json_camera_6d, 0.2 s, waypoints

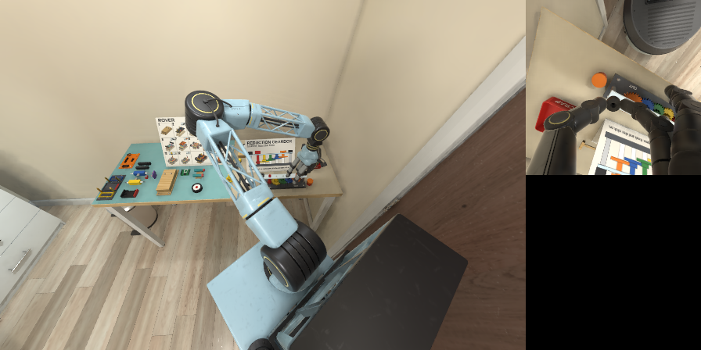R 235 -18 966, 0 64 77, -88 37 -31, 21, tips 0 -23 175, 30 94 176, 0 21 178, -30 95 176. Base. Camera 1635, 0 -64 -77
{"arm": {"position": [0.235, -0.018, 0.966], "rotation": [0.483, 0.671, -0.562, -0.875, 0.373, -0.307], "gripper": 0.021, "thumb": [0.000, -0.023, 0.175], "index": [0.030, 0.094, 0.176], "middle": [0.000, 0.021, 0.178], "ring": [-0.030, 0.095, 0.176]}, "base": [0.000, 0.000, 0.000]}

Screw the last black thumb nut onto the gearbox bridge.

{"arm": {"position": [0.235, -0.019, 0.965], "rotation": [0.558, 0.636, -0.533, -0.830, 0.430, -0.355], "gripper": 0.021, "thumb": [0.000, -0.023, 0.175], "index": [0.030, 0.094, 0.176], "middle": [0.000, 0.021, 0.178], "ring": [-0.030, 0.094, 0.176]}, "base": [0.000, 0.000, 0.000]}
